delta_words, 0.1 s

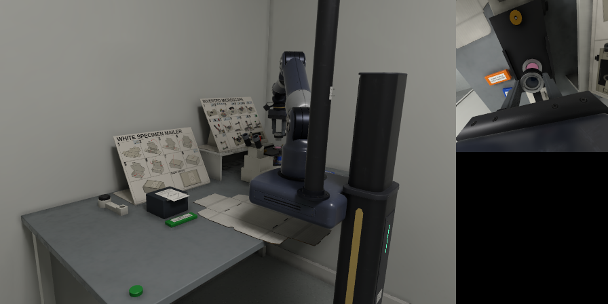R 273 267 1654, 3 100 2, -73 1 68, 46. Base. Camera 1265, 0 22 97, 100 -2 0

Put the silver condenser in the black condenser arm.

R away 1 open 15 B500500500
